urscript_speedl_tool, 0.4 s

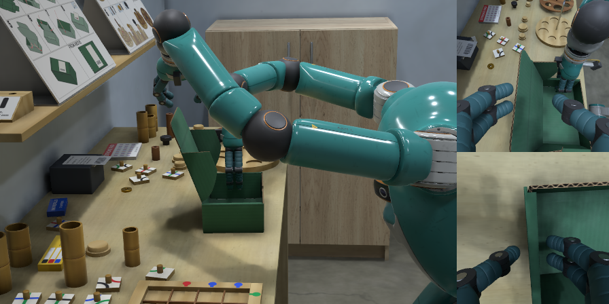R 0 587 1688, 0 100 -8, -4 -8 -100, 30, tips 0 -24 145, 12 23 146, -12 23 146. L -110 343 1560, 2 74 67, 100 -1 -3, 45, tips 0 31 145, 12 -31 146, -12 -31 146. Base. Camera 635, -1 29 96, 100 3 0

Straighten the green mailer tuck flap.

speedl(in_tool([0.000, 0.000, 0.005, 0.00, 0.00, 0.00]), a=5) # right
rq_move(222) # right
set_thumb([0.000, 0.016, -0.003]) # right
set_index([0.000, -0.014, -0.001]) # right
set_middle([0.000, -0.013, -0.001]) # right
speedl(in_tool([0.000, 0.000, 0.000, 0.00, 0.00, 0.00]), a=5) # left
rq_move(165) # left
set_thumb([0.000, 0.000, 0.000]) # left
set_index([0.000, 0.000, 0.000]) # left
set_middle([0.000, 0.000, 0.000]) # left
set_base([0.000, 0.000, 0.000])
